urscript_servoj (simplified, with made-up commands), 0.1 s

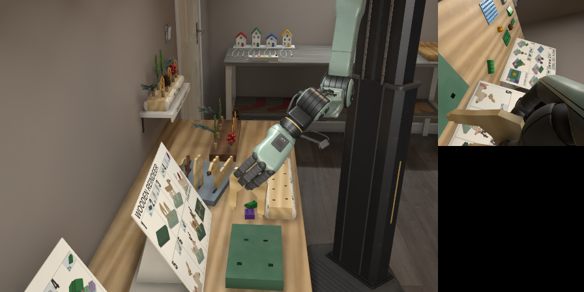R joints -33 15 92 -33 -69 -15, 648 219 244, 33 -55 -76, 82 57 -5, 7, tips 20 41 149, 28 68 150, 5 68 150, -16 66 146. Torso joints 822. Base. Camera 1293 1110 834, -48 -78 -41, -85 53 -2
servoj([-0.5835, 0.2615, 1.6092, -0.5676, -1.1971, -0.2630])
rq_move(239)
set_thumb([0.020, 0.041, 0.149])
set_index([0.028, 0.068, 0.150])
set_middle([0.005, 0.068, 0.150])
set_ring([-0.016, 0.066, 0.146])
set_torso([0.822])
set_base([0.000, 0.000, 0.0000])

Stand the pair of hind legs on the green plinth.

servoj([-0.5905, 0.3035, 1.4679, -0.4893, -1.0374, -0.3223])
rq_move(255)
set_thumb([0.019, 0.052, 0.146])
set_index([0.027, 0.062, 0.148])
set_middle([0.005, 0.066, 0.149])
set_ring([-0.016, 0.065, 0.145])
set_base([0.000, 0.000, 0.0003])
